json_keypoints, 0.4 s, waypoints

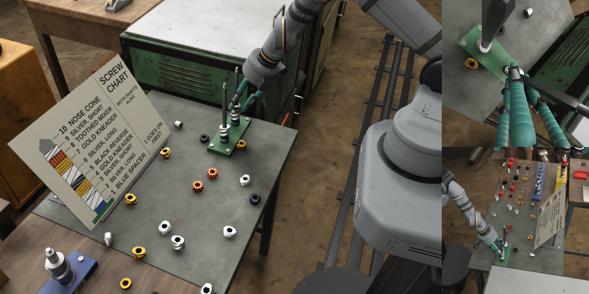R 517 -299 103, 42 -2 -91, 91 -4 42, 33. Base. Camera 265 612 841, 23 -67 -70, -95 -32 -1
{"arm": {"points": [466.3, -296.0, 212.0, 493.1, -297.4, 92.1, 541.0, -299.7, 114.5]}, "base": [0.0, 0.0, 0.000]}

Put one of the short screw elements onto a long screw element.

{"arm": {"points": [466.2, -296.1, 212.2, 486.6, -297.1, 89.2, 547.3, -300.0, 117.6]}}
